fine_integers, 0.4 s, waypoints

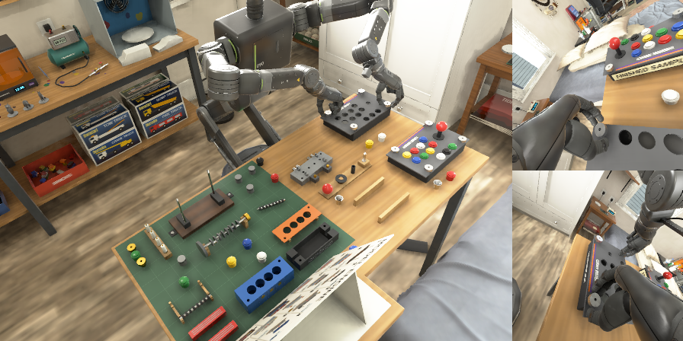R 415 23 863, 0 -1 -100, 30 95 -1, 29, tips 15 25 124, 24 69 126, 6 69 125, -10 40 66, -21 39 60. L 537 218 864, 0 0 -100, -84 -54 0, 29, tips 15 -25 125, 24 -69 126, 6 -68 125, -10 -40 66, -21 -39 59. Base. Camera 1192 -866 1735, -59 40 -70, 63 77 -10
41507,2290,86316,-4833,-31026,194,2889,1486,2497,12428,2397,6883,12566,632,6889,12507,-1013,4017,6620,-2107,3873,5993,53712,21796,86421,27529,-15054,22,2895,1494,-2456,12461,2381,-6853,12579,648,-6849,12504,-980,-4030,6579,-2150,-3935,5945,0,0,0

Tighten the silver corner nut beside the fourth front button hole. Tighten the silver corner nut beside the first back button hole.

41507,2351,86323,4838,-31022,117,2901,1454,2498,12431,2394,6878,12568,629,6831,12502,-1024,3993,6566,-2073,3863,5985,53751,21777,86397,30795,-5982,-92,2953,1454,-2414,12462,2383,-6823,12577,650,-6855,12501,-990,-4029,6557,-2129,-3937,5958,9,-4,2
